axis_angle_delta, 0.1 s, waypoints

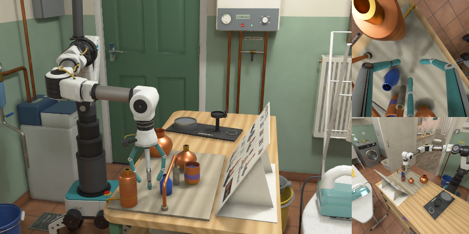R 441 -741 862, 3 0 -100, -18 98 0, 64, tips 0 -39 199, 33 19 199, -33 19 199. Base. Camera 625 -1944 1522, -7 94 -33, 100 7 -1

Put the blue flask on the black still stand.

position: 1.6 -0.8 0.5; rotation: -0.20 -0.93 0.30 12.2; gripper: 6.5; thumb: 0.0 0.0 0.0; index: 0.0 0.0 0.0; middle: 0.0 0.0 0.0
base: 0.0 0.0 0.0
